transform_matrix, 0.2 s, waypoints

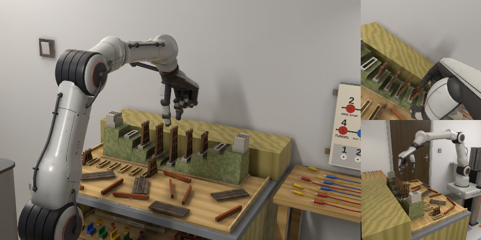R 741 51 1083, 1 0 -100, 100 0 1, 34, tips 21 28 176, 22 104 178, 9 62 105, -14 57 94, -30 56 84. Base. Camera -714 -717 1597, 85 43 -30, 46 -89 3
matrix: -0.001 1.000 0.006 0.741 1.000 0.001 -0.001 0.051 -0.001 0.006 -1.000 1.083; gripper: 0.034; thumb: 0.021 0.028 0.176; index: 0.022 0.104 0.178; middle: 0.009 0.062 0.105; ring: -0.014 0.057 0.094; little: -0.030 0.056 0.084
base: 0.000 0.000 0.000

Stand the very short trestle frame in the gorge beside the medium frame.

matrix: -0.002 1.000 0.000 0.715 1.000 0.002 0.003 0.085 0.003 0.000 -1.000 1.059; ring: -0.014 0.057 0.093
